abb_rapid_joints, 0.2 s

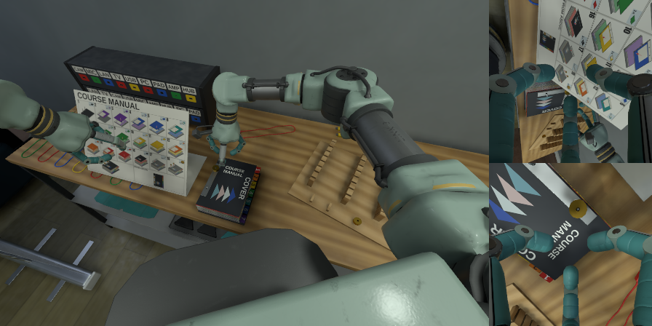R joints 85 18 -99 77 123 -89 102, 541 -48 118, -10 13 -99, 94 -30 -14, 40, tips 0 -28 133, 25 14 132, -24 14 132. L joints 83 58 -80 105 -115 80 36, 546 255 234, 30 -34 -89, 94 25 23, 40, tips 0 28 147, 24 -14 146, -24 -14 146. Torso joints 421. Base. Head -13 52. Camera 100 -15 648, 60 -14 -79, -23 -97 0
T_ROB_R: MoveAbsJ [85.2,17.8,-99.2,76.7,123.3,-89.3,101.9], vmax, fine, tool0;
T_ROB_R: g_MoveTo 39.9;
T_ROB_R: Set_thumb [0.0,-27.8,132.8];
T_ROB_R: Set_index [24.7,13.5,132.1];
T_ROB_R: Set_middle [-23.9,14.4,132.5];
T_ROB_L: MoveAbsJ [83.1,58.4,-79.8,105.3,-114.9,80.5,35.7], vmax, fine, tool0;
T_ROB_L: g_MoveTo 40.0;
T_ROB_L: Set_thumb [0.0,28.1,146.7];
T_ROB_L: Set_index [24.2,-14.0,146.4];
T_ROB_L: Set_middle [-24.2,-14.0,146.4];
Set_torso [420.6];
Set_base [0.0,0.0,0.0];
Set_head [-13.1,52.1];

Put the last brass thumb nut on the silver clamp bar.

T_ROB_R: MoveAbsJ [81.3,29.3,-91.4,77.7,133.2,-92.7,81.6], vmax, fine, tool0;
T_ROB_R: g_MoveTo 40.1;
T_ROB_R: Set_thumb [0.0,-27.9,131.9];
T_ROB_R: Set_index [24.7,13.7,132.0];
T_ROB_R: Set_middle [-23.9,14.8,132.5];
T_ROB_L: MoveAbsJ [83.1,58.5,-79.8,105.4,-114.9,80.5,35.7], vmax, fine, tool0;
T_ROB_L: g_MoveTo 40.5;
T_ROB_L: Set_index [24.3,-14.3,147.0];
T_ROB_L: Set_middle [-24.3,-14.3,147.0];
